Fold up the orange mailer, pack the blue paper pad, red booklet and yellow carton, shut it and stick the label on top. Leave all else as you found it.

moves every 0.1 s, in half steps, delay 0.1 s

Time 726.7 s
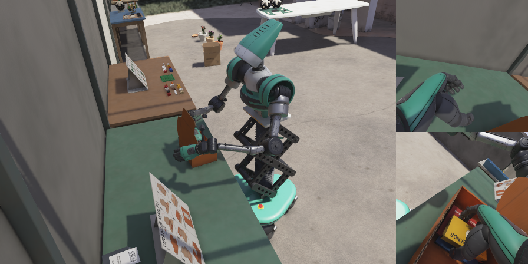C532 R484771640506600496537494407068t515503624i526583626m506590624r490540566l479539560e513742730 L462737589467558574592504538061t515491625i521416626m504415626r487415621l473413609e580733580

R500524506i500501500
R502526506i499503500
Ri499504501m500499503
Ri498506501m500499503
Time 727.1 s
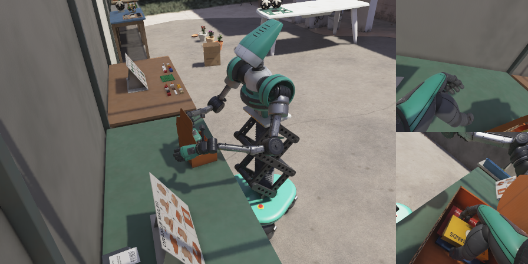C532 R483771640511599497537493407068t515503624i527582625m506591623r490540566l479539560e513741728 L462737589467558574592504538061t515491625i521416626m504415626r487415621l473413609e580733580

Ri498507500
Ri497507500
Ri497506499m500499503
R502524506i499502500m500499504 L496502496
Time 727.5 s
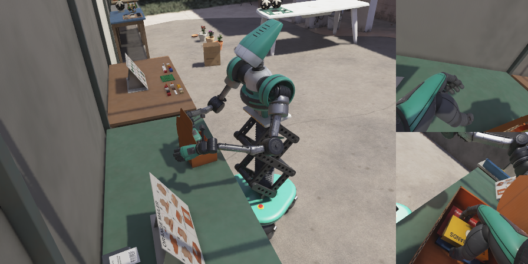C532 R483771639511599496537493407071t515503624i524588626m506590624r490540566l479539560e513741728 L462737589467558574592504538061t515491625i521416626m504415626r487415621l473413609e580733580

hold
Ri501499500
L496502498
hold
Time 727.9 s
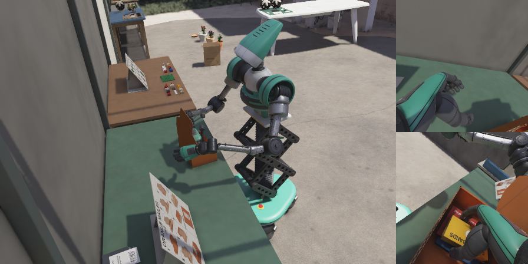C532 R483770639510599496537492407072t515503624i523590626m506590625r490540566l479539560e513742728 L462737588467558574592504538061t515491625i521416626m504415626r487415621l473413609e580733580

hold
L525498510495500510500
L550496521491498521500
R502526506m500500504 L558500528493498517500
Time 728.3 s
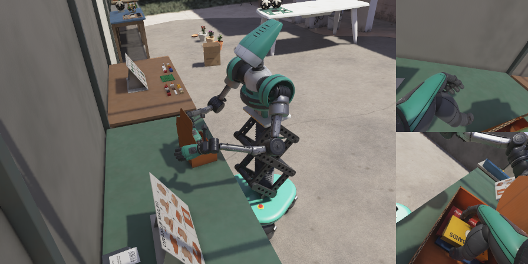C532 R483771639511599496537492407072t515503624i524590626m507590625r490540566l479539560e513742729 L465737590464559572592509539061t515491625i521416626m504415626r487415621l473413609e582734580

L550506533497500508500
L539510541
L530510550
L516510557
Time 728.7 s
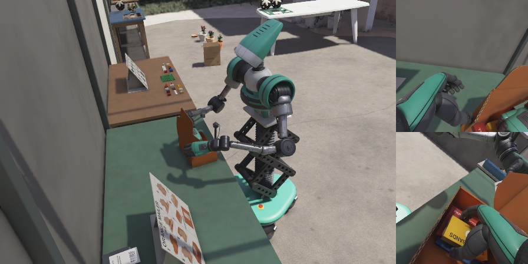C532 R483770639510599496537492407071t515503624i524590626m507589626r490540566l479539560e513741729 L475737597459558570591516539057t515487625i521416626m504415626r487415621l473413609e596738582

Rm500501502 L502508560t501506500
L486506561t501507500
L474502554t502507500
Rm500501502 L478500534t502504500
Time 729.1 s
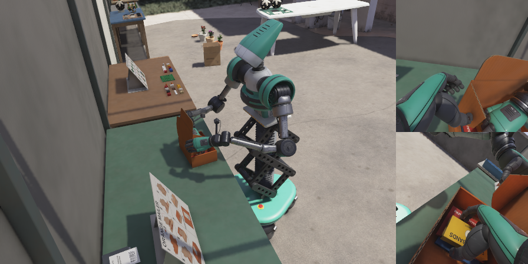C532 R483770639510599496537492407072t515503624i524590626m507590625r490540566l479539560e513742729 L476738609460558571591516539061t513491625i521416626m504415626r487415621l473413609e599741585

hold
Lt503501500
Lt503500500
hold
Lt502501500i500502500m500503500r500503500l500503500
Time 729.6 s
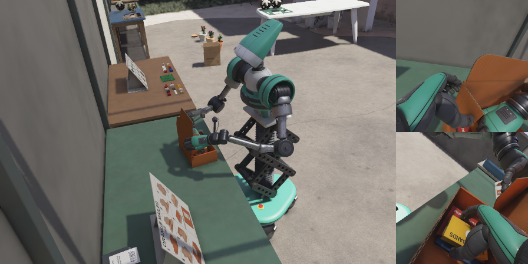C532 R483770640510599496537492407072t515503624i524590626m507590625r490540566l479539560e513742729 L474738612460558571591516539064t514494624i521416626m504415626r487415621l473413609e596742587

Rm499501503 L492502499502500496500t501500500i500505500m500506500r500505500l500505500
L486502499503500492500r500505500l500505500
L482502501505500490500i500505500m500506499r500505500l500505500
L482502501505500490500i500505500m500506499r500505500l500505500
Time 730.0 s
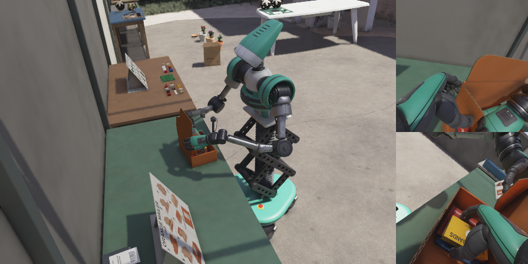C532 R483770640510599496537492407072t515503624i524590626m506590625r490540566l479539560e513742729 L473738612462558572591512539060t514495624i521420626m504421626r487420621l473419609e594741586

L484502501503500490500i500505500m500506500r500505500l500505500
L484502499503500492500i500505500m500505500r500505500l500505500
L482502501503500492500i500506500m500505500r500505500l500505500
L482502501503500490500i500506500m500505500r500505500l500505500
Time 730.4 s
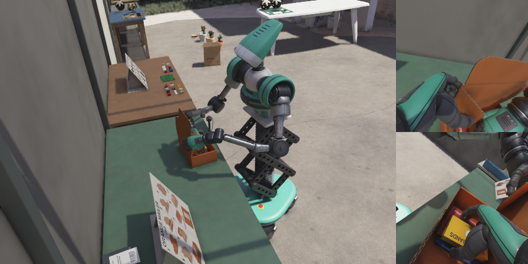C532 R483770640510599496537492407072t515503624i524590626m506590625r490540566l479539560e513742729 L470738613466559574592505538054t514495624i521426626m504428625r487426621l473425609e589741586

Rm500501503 L482502499503500490500i500506500m500505500r500505500l500505500
L484502499505500492500i500506500m500505500r500505500l500505500
L484500501505500492500i500506500m500505500r500505500l500505500
L484502501503500490500i500506500m500505500r500505500l500505500
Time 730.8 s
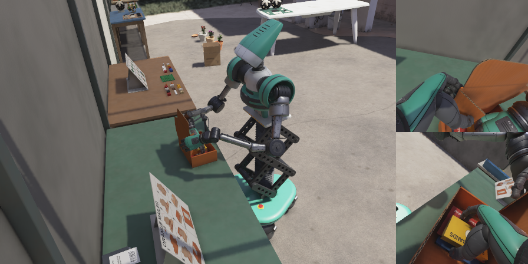C532 R483770640510599496537492407072t515503624i524590626m506590625r490540566l479539560e513742729 L467738613471558576593497538047t514496624i521434626m504434625r487432621l473431609e584740586

L482500499503498490500i500506500m500505500r500505500l500505500
L482500499503498492500i500506500m500505500r500505500l500505500
L484502501503500492500i500506500m500505500r500505500l500505500
L484502501503500490500i500506500m500505500r500505500l500505500
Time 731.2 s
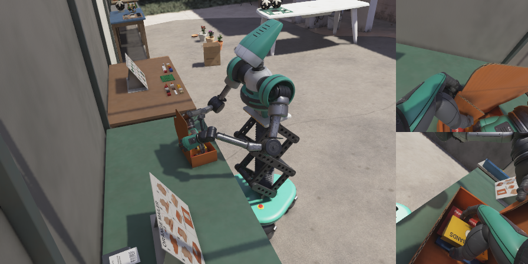C532 R483770640510599496537492407072t515503624i524590626m506590625r490540566l479539560e513742729 L464738614475559577592490538040t513496624i521441626m504440625r487438621l473437609e579738586

L482502499505500490500i500507500m500505500r500505500l500505500
L484500499503500492500i500506499m500505500r500505500l500505500
L488502499m500505500r500505500l500505500
L494502498t502489500i500503498m500501499r500508500l500507500
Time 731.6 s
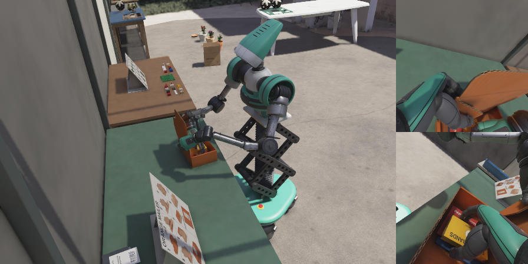C532 R483770640510599496537492407072t515503624i524590626m506590625r490540566l479539560e513742729 L462738614479558579591483537034t513496624i521449625m504446626r487444622l472444609e575737586

Lt503476499i499508497m500502498r500507500
Lt503463494i498514494m501505496
L496504498502500498500t504460489i498517491m501508495
Lt502475492i500513493m500505497
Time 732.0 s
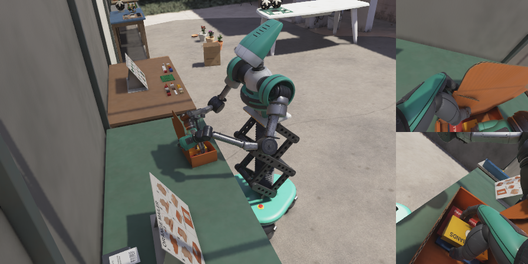C532 R483770640510599496537492407072t515503624i524590626m506590625r490540566l479539560e513742729 L461738614479558579591483537007t515475623i518455623m505450623r487452622l472450609e574736586

Lt503472490i500520490m500510498r501506497l500501500
Rm500500502 L498502498
L498502498t502470489i498520489m500510498
Lt503466487
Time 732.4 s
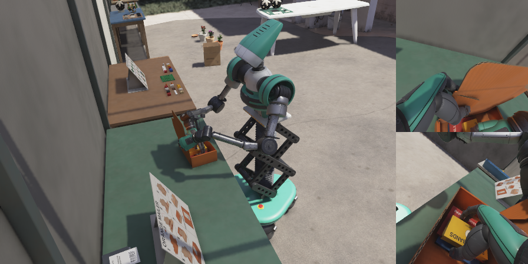C532 R483770640510599496537492407072t515503624i524590626m506590625r490540566l479539560e513742729 L462738614479558579591483537004t516475623i520457623m506456623r487454621l472450609e574736586

Lt503465486r501503499
hold
L498504498
L498508500m499508495
R502512504 L498514500
R502488502508500499500m500500503 L498518500
